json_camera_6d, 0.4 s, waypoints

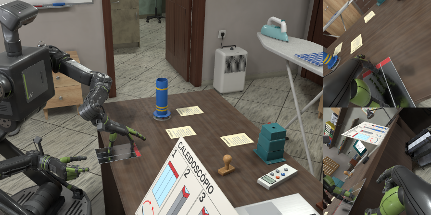R -310 227 1404, 95 -9 30, 31 42 -85, 43, tips 15 7 125, 15 86 126, 6 43 74, -10 40 66, -21 39 60. L -167 172 1432, 2 89 45, -93 18 -32, 96, tips 14 -1 124, 21 -93 125, 5 -153 102, -18 -145 98, -39 -123 85. Base. Camera 796, 0 -90 -44
{"right": {"position": [-0.310, 0.227, 1.404], "rotation": [0.048, -0.904, -0.426, 0.307, 0.419, -0.855], "gripper": 0.043, "thumb": [0.015, 0.007, 0.125], "index": [0.015, 0.086, 0.126], "middle": [0.006, 0.043, 0.074], "ring": [-0.010, 0.040, 0.066], "little": [-0.021, 0.039, 0.060]}, "left": {"position": [-0.167, 0.172, 1.432], "rotation": [0.370, 0.409, -0.834, -0.929, 0.181, -0.323], "gripper": 0.096, "thumb": [0.014, -0.001, 0.124], "index": [0.021, -0.093, 0.125], "middle": [0.005, -0.153, 0.102], "ring": [-0.018, -0.145, 0.098], "little": [-0.039, -0.123, 0.085]}, "base": [0.000, 0.000, 0.000]}

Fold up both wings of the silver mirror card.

{"right": {"position": [-0.305, 0.226, 1.406], "rotation": [0.048, -0.904, -0.424, 0.307, 0.417, -0.855], "gripper": 0.043, "thumb": [0.015, 0.007, 0.125], "index": [0.015, 0.086, 0.126], "middle": [0.006, 0.043, 0.074], "ring": [-0.010, 0.040, 0.066], "little": [-0.021, 0.039, 0.060]}, "left": {"position": [-0.168, 0.171, 1.435], "rotation": [0.384, 0.409, -0.828, -0.923, 0.187, -0.336], "gripper": 0.096, "thumb": [0.015, -0.002, 0.125], "index": [0.021, -0.092, 0.125], "middle": [0.005, -0.153, 0.103], "ring": [-0.018, -0.144, 0.098], "little": [-0.039, -0.123, 0.085]}, "base": [0.000, 0.000, 0.000]}
